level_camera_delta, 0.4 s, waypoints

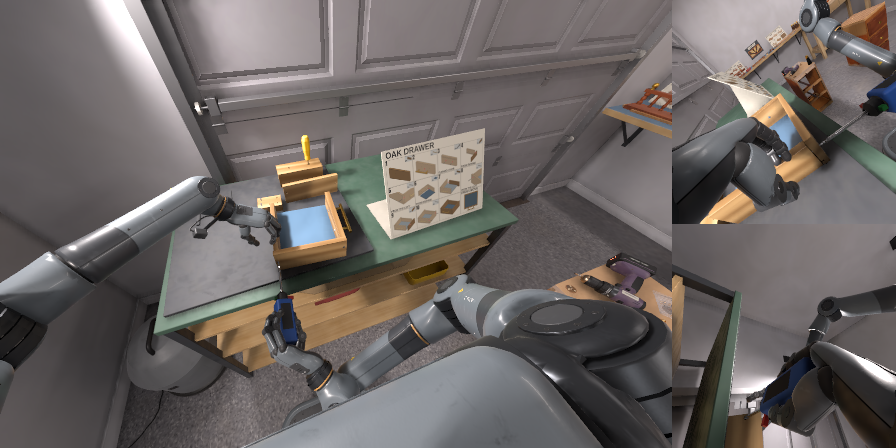R -132 586 199, -26 -2 96, -80 -56 -23, 36, tips 17 23 123, 26 73 125, 6 77 124, -15 69 121. L -216 536 411, 7 100 0, -97 7 -25, 31, tips 17 -23 123, 25 -67 124, 6 -73 124, -15 -70 121. Base. Camera 634, 0 75 66, 100 0 0

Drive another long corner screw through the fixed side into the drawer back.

R499501505500500501485t506544481i497470490m500484495r500500500 L494525497495500504507t500500500i500496500m500489506r500501500 B500500500
